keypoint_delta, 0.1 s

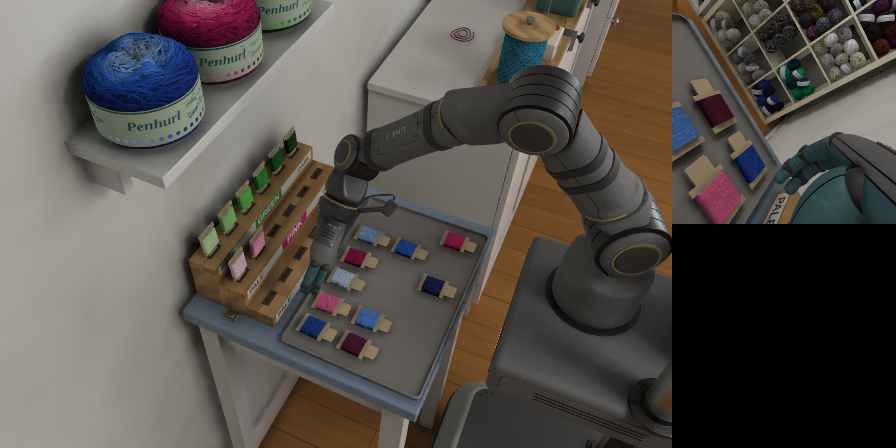R -29 852 658, -19 98 4, -38 -3 -92, 43, tips 13 12 105, 18 67 105, 4 67 105. Base. Camera 922, 0 74 68, 100 0 0

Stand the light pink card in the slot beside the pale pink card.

R488515502545504481543504482t500500500i500500500m500500500 B500500500
